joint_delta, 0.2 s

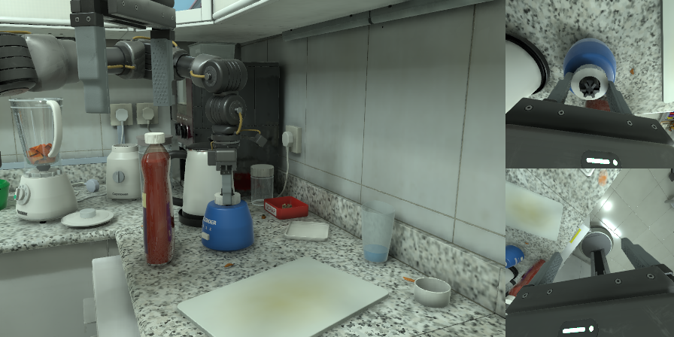R joints 143 -7 -137 86 -37 56 -172, 527 -21 381, 0 0 -100, 0 -100 0, 110. L joints 106 74 -116 102 -79 2 137, 421 540 124, 0 0 -100, 32 -95 0, 61. Torso joints 844. Base. Camera 771 -411 397, -28 94 -20, 96 29 0

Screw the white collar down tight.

R500499500500500500500500 L500501500499500500408490 B500500500
